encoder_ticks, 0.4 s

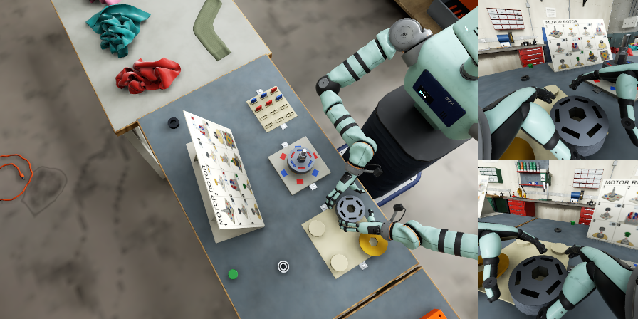R joints 61 21 -63 102 38 -78 131, 491 119 46, 6 64 -77, 99 -10 0, 81, tips 13 -31 90, 18 109 91, 4 109 91. L joints 87 77 -107 110 59 -2 83, 500 179 47, -11 -63 -77, -98 17 0, 81, tips 13 19 99, 18 -98 99, 3 -98 100. Torso joints 230. Base. Camera 930 186 1279, -14 -31 -94, -86 50 -4
2743,2289,1335,3206,2483,1166,3534,81,13,-31,90,18,109,91,4,109,91,3033,2921,831,3300,2719,2030,2987,81,13,19,99,18,-98,99,3,-98,100,230,0,0,2048

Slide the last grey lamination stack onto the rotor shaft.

2741,2276,1330,3188,2471,1178,3531,81,13,-20,99,18,98,98,4,98,100,3009,2910,853,3294,2714,2024,2985,81,13,20,98,18,-98,99,3,-98,100,230,0,0,2048
